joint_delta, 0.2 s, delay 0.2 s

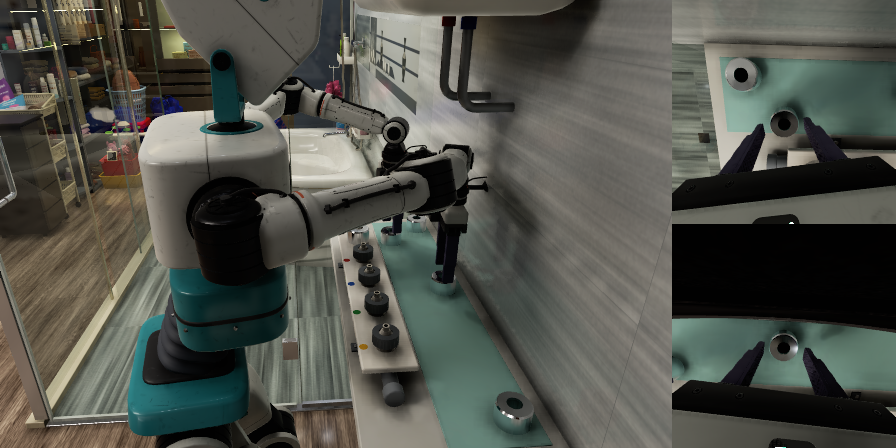R joints 94 -13 -107 46 -74 81 -108, 521 89 57, -1 0 -100, -26 -97 0, 72. L joints 109 55 -122 90 101 -74 30, 492 359 58, 0 0 -100, -1 -100 0, 73. Torso joints 345. Base. Camera 40 -802 614, 22 88 -41, 97 -25 -1

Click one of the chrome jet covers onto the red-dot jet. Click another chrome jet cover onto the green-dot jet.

R501503498508496493505500 L500501500501500500500500 B500500500
